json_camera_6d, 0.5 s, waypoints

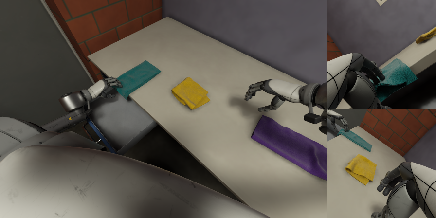R 360 -23 536, -8 41 91, -53 -79 31, 45, tips 14 20 134, 25 81 135, 6 81 135, -12 82 131. L -270 -105 788, 46 3 89, -55 80 26, 58, tips 13 -14 134, 25 -88 135, 6 -88 135, -11 -89 132. Base. Head 22 58. Camera 1430, 0 -53 -85
{"right": {"position": [0.360, -0.023, 0.536], "rotation": [-0.842, 0.461, -0.281, -0.534, -0.787, 0.310], "gripper": 0.045, "thumb": [0.014, 0.020, 0.134], "index": [0.025, 0.081, 0.135], "middle": [0.006, 0.081, 0.135], "ring": [-0.012, 0.082, 0.131]}, "left": {"position": [-0.270, -0.105, 0.788], "rotation": [0.702, 0.603, -0.379, -0.545, 0.798, 0.259], "gripper": 0.058, "thumb": [0.013, -0.014, 0.134], "index": [0.025, -0.088, 0.135], "middle": [0.006, -0.088, 0.135], "ring": [-0.011, -0.089, 0.132]}, "base": [0.000, 0.000, 0.000], "head": [0.384, 1.011]}

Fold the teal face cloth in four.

{"right": {"position": [0.360, -0.023, 0.536], "rotation": [-0.842, 0.460, -0.282, -0.534, -0.787, 0.309], "gripper": 0.045, "thumb": [0.013, 0.020, 0.134], "index": [0.025, 0.081, 0.135], "middle": [0.006, 0.081, 0.135], "ring": [-0.012, 0.082, 0.131]}, "left": {"position": [-0.264, -0.109, 0.794], "rotation": [0.702, 0.603, -0.379, -0.546, 0.798, 0.257], "gripper": 0.059, "thumb": [0.013, -0.013, 0.134], "index": [0.025, -0.088, 0.135], "middle": [0.006, -0.088, 0.135], "ring": [-0.011, -0.090, 0.132]}, "base": [0.000, 0.000, 0.000], "head": [0.383, 1.011]}
